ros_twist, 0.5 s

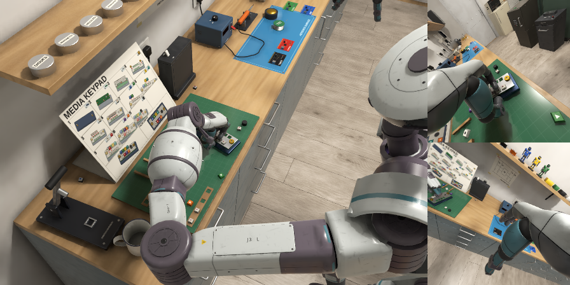R 326 -562 405, 0 0 -100, 100 -9 0, 119, tips 21 -14 152, 30 130 154, 6 130 155. L 631 -110 45, -1 -5 -100, 23 97 -6, 9, tips 24 -37 133, 27 -78 133, 8 -54 93. Camera 261 696 1097, 27 -58 -77, -90 -43 1

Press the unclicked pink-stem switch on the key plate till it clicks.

right_twist: {linear: {x: 0.000, y: 0.000, z: 0.000}, angular: {x: 0.00, y: 0.00, z: 0.00}}
right_gripper: {position: 0.119}
right_thumb: {thumb_x: 0.000, thumb_y: 0.000, thumb_z: 0.000}
right_index: {index_x: 0.000, index_y: 0.000, index_z: 0.000}
right_middle: {middle_x: 0.000, middle_y: 0.000, middle_z: 0.000}
left_twist: {linear: {x: 0.000, y: 0.000, z: -0.020}, angular: {x: 0.00, y: 0.00, z: 0.00}}
left_gripper: {position: 0.011}
left_thumb: {thumb_x: 0.000, thumb_y: 0.000, thumb_z: 0.000}
left_index: {index_x: -0.001, index_y: -0.002, index_z: 0.003}
left_middle: {middle_x: 0.000, middle_y: 0.000, middle_z: 0.000}
